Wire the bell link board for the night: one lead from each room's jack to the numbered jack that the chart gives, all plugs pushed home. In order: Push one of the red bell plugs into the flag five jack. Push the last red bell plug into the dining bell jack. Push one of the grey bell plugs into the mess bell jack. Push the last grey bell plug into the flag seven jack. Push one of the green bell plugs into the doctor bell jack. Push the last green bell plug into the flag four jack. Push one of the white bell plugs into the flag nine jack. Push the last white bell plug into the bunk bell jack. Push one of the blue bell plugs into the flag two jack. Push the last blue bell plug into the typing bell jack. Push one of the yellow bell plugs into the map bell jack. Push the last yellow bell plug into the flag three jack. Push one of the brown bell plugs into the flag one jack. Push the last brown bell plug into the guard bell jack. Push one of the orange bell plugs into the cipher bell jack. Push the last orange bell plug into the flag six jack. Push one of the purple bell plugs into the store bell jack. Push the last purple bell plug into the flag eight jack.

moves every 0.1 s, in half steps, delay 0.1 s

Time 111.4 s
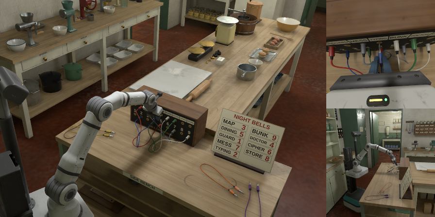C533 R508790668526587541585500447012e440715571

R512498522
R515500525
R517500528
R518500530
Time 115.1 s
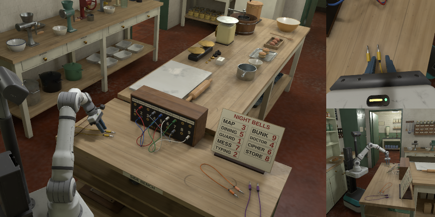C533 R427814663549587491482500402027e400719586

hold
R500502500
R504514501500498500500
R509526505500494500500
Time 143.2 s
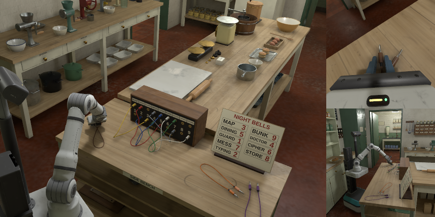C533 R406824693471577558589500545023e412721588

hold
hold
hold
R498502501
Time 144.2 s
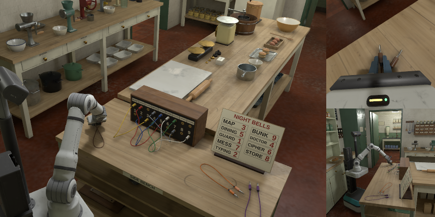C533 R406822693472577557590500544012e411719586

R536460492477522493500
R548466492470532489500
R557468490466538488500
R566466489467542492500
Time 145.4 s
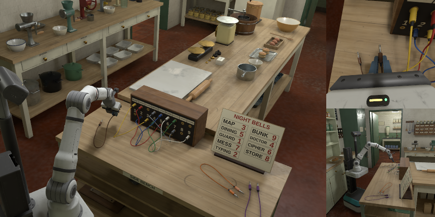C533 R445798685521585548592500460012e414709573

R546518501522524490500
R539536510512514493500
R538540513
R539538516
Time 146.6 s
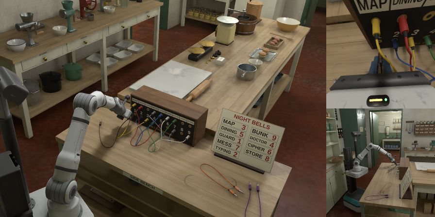C533 R464809692534576555585500447012e421717582

R500500500
R502500507
R507500512
R510500516
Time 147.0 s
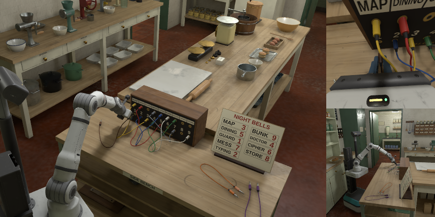C533 R464809693534577555585500447012e421718583

R510500516502500499500
R511500520
R513500525
R517502528
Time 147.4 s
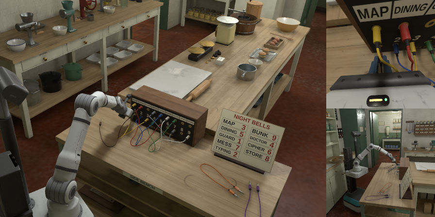C533 R466809697534576555585500447012e422721586

R515498525500500500500
R517498528
R521498534
R518498530
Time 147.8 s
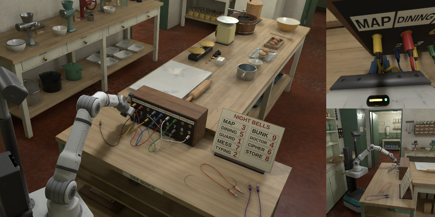C533 R469809701534577554585500447013e424724589

hold
hold
hold
R504500507502500499515
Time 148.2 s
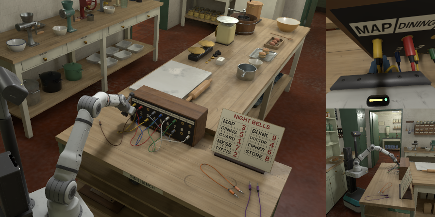C533 R469809701534577554585500447012e424725589

R501500502
R500500500
R499496496
R495480490
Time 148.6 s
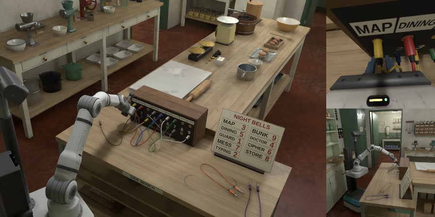C533 R469809701534576555585500447027e424724588

R487462479
R474446461
R461438449500498500500
R439430454498486501500
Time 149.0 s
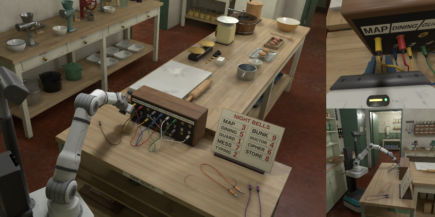C533 R464799694534576555585500448027e420715580

R418422467495474503500
R403424483491462503500
R392440497488452505500
R389482506488446505500
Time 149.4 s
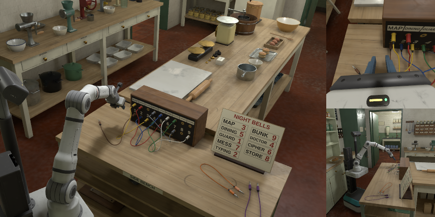C533 R445784689518580557595500470027e414707570

R393526510489444503500
R402568508487446502500
R411592505489450501500
R425600505491456502500
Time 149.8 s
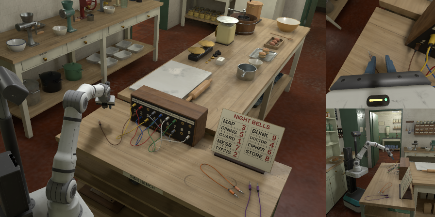C533 R424795691496585553600499508027e412710575

R441594503492464500500
R464578502494478500500
R484560499
R496534499
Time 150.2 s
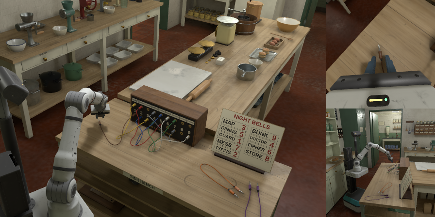C533 R416812691488587548597500525027e411716583

hold
hold
hold
hold
R498514506500494500500
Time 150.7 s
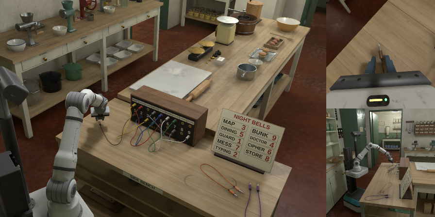C533 R416814691487587548597500525027e411716583

R497528511500488500500
R497538516500486500500
R496536513502488501500
R498534508
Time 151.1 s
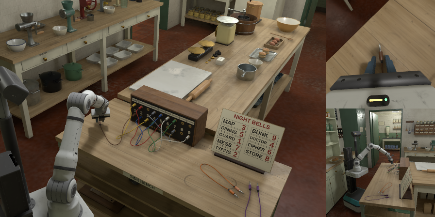C533 R415820694484587547595500533027e413721588

R498528506500498500500
R499520502
R498512501
R500506500
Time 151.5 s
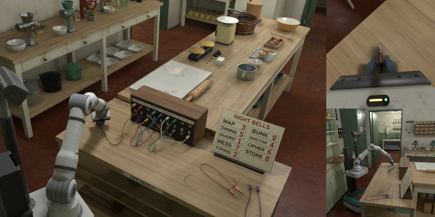C533 R415825695483587547594500534027e413723590

hold
hold
R500504500
R500502500500500500473
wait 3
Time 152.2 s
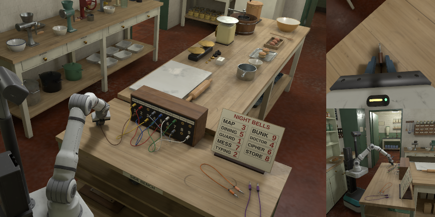C533 R415825695483586547594500534020e413723590

R496502499
hold
hold
hold
R500480500
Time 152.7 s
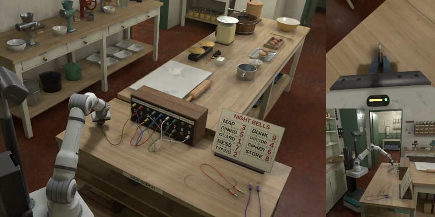C533 R415825695483587547594500534013e413723590

R505458497500502500500
R521438494500510500500
R537430488500518500500
R557416484500528500500
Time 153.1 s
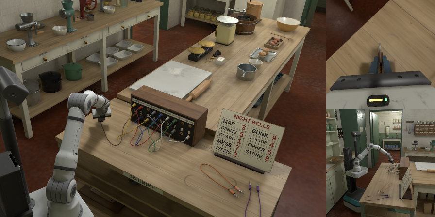C533 R419814694486587548596500528013e413718585

R571406478498534499500
R579402474498538499500
R581404474500538500500
R588410472500540500500
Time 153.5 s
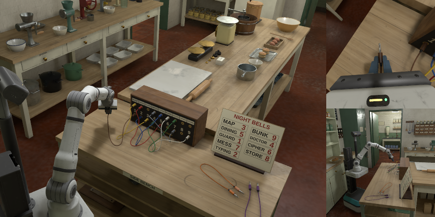C533 R435794688499587550600500502013e415710574

R597420469500540500500
R608438466498542499500
R616458462498544499500
R620486463501542498500
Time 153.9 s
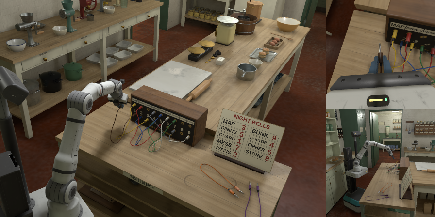C533 R454781682512587548597501476013e418707569

R617508464501538498500
R600520472498530499500
R579522482498524499500
R553526497501516498500
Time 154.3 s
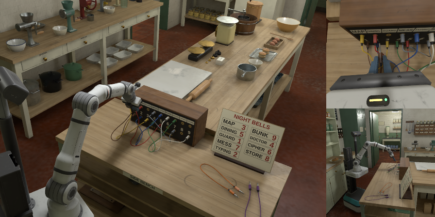C533 R478783675524587543587500450013e426708568

R535530508501508498500
R522532517
R515530519
R509518513
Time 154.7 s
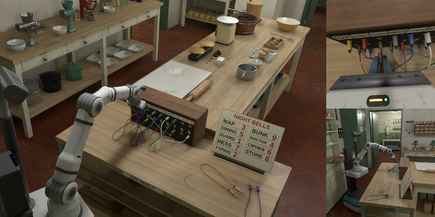C533 R484789677526587542585500447013e428711572

R503506505
hold
hold
R503500505
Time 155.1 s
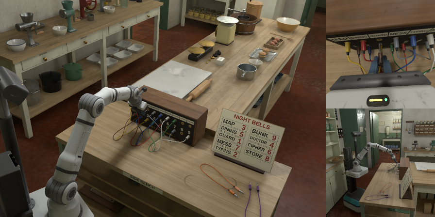C533 R485790679526587542585500447013e429713574

R507500511
R510500516
R510500516
R511500518
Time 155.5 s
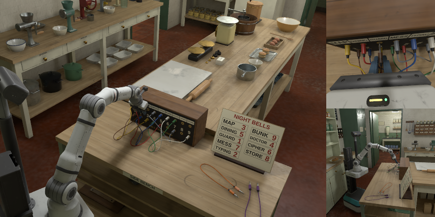C533 R486790681526587542585500447013e431715576

R514500523
R515500525
R517500526502500501500
R517502528
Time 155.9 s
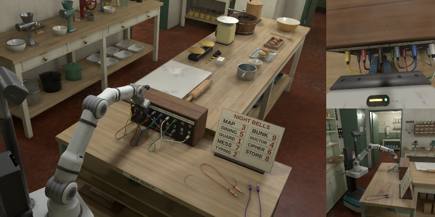C533 R489790685526587541585500447013e433719580

R520502531
R514502523
hold
hold
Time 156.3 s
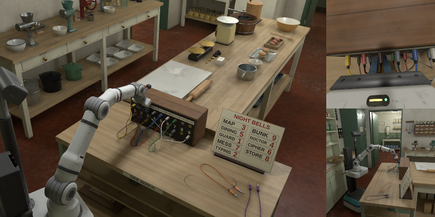C533 R490790687525588541585500447013e434722582

hold
R505502510505500497514
R501500502
R500500500
R500496500
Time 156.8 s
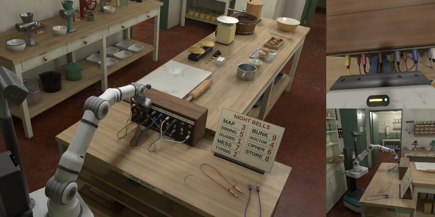C533 R490790687526587542585500447021e434721581

R497476495
R491456487
R479442466
R467440450
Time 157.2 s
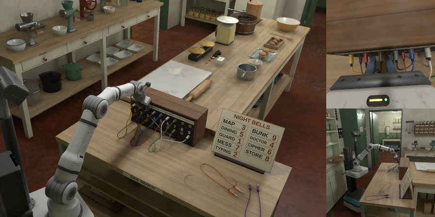C533 R488783684526586543585500447027e431716577

R466446448
R473460457
R487480475
hold
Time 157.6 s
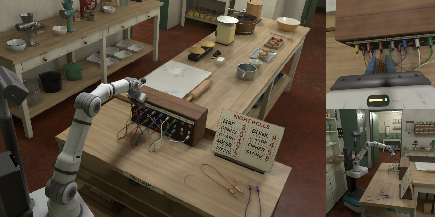C533 R483774675527586543585500447027e426708568

hold
R499500502
hold
hold
hold
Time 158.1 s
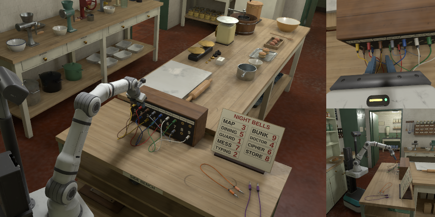C533 R483774675526586543585500447027e426708568

R498498499
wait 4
B500500495
B500500485
B500500472
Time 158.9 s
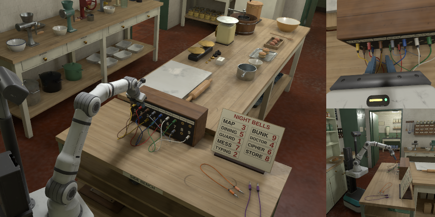C533 R483774675526586543585500447027e427708567

R502500499 B500500458
R504500499 B500499444
R504500499 B500499430
B499498417
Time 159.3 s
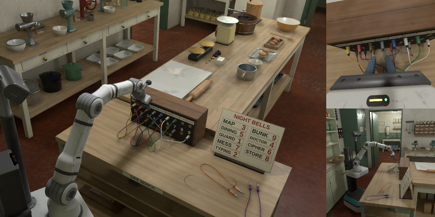C533 R496774667530586540580500440027e432708564

R501500496 B500497408
B500495398
R503500497 B500494390
B499493384
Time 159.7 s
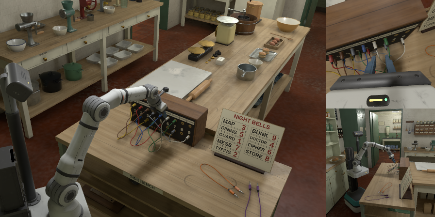C533 R524774646537586534568500426027e442708556

R501498498500502500500 B500490383
B500488385
B501485386
B501484391
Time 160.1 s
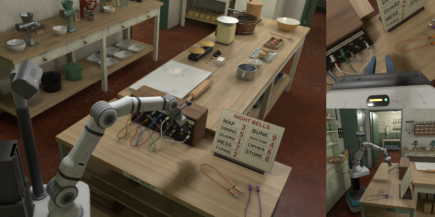C533 R552774611544587524547500412027e451708544

B501482395
B500480405
B499478413
B499475425
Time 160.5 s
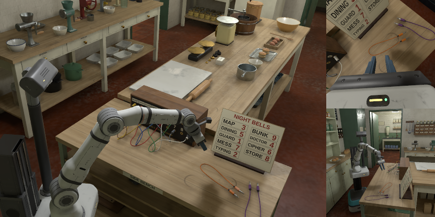C533 R572774574548587513526500403027e458708532

R500500500 B499473439
B498471451
R499498504500498500500 B498470464
R499500502 B497469476
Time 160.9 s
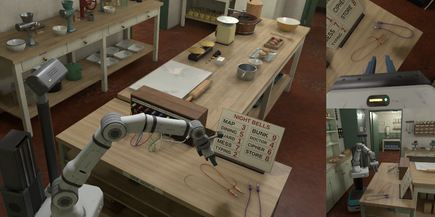C533 R580774551550587507513500401027e461708525

B499468486
R499500502 B504467493
B512467501
R501502502 B519468511
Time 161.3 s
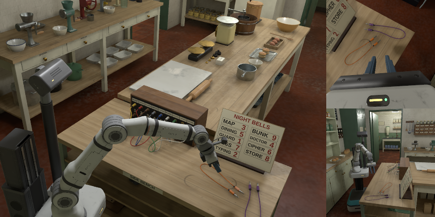C533 R584774541550587505508500400027e466708521

B525468516
B531468517
B537469517
B541470517
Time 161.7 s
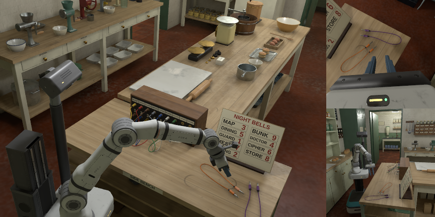C533 R597774536550587504508500400027e479708517

B544470518
B546471518
B548471518
B548472518
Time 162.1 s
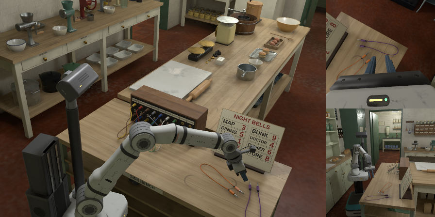C533 R616774530550587504507500400027e499708511

B547473518
R498498501 B545473518
B541474518
B537474518
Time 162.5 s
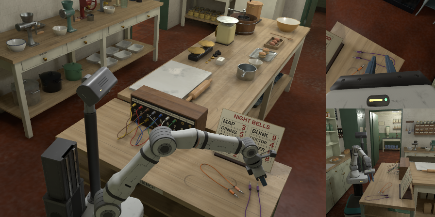C533 R636774524550587504507500400027e518708505

R498498501 B532475519
B525475519
B518475519
B511475519
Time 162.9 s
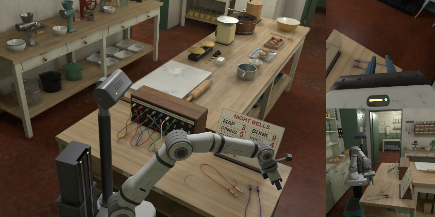C533 R649774520550587504507500400027e530708502

hold
hold
hold
hold
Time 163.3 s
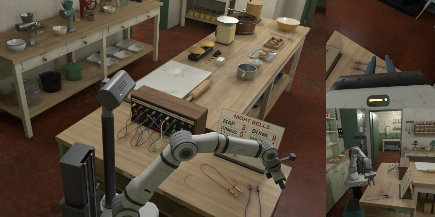C533 R650774523550587505509500400027e531708502

hold
hold
R498498499
hold
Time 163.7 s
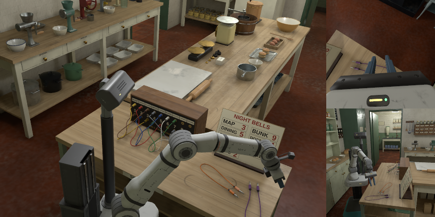C533 R650774524550587505510500400027e531708503

hold
hold
R484510512500510500500 B500500500
R468522524500520500500
R450538541498532499500
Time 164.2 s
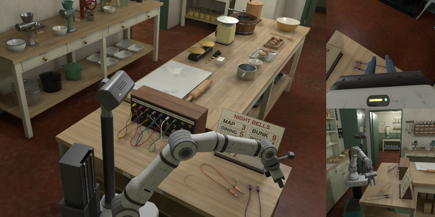C533 R649775526550587503506501400027e530707504

R433546551498542499500
R425552557499550502500
R422560558499554502500
R416560563500554500500
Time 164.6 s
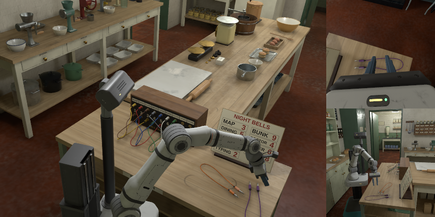C533 R635785536548587487475500403027e524706512

R415560566500554500500
R418560565499556502500
R418562563499556502500
R424562559500550500500
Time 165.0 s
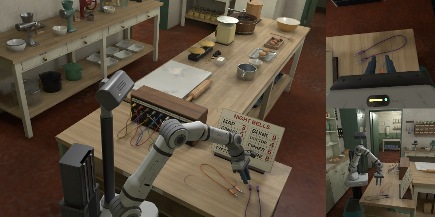C533 R619797549541587472443500418027e523708521

R438562548500540500500
R462560530500524500500
R484552512500510500500
R496530501
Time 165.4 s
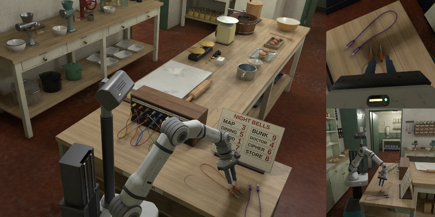C533 R606811559532586461422500438027e525714532

R500510500
hold
hold
hold
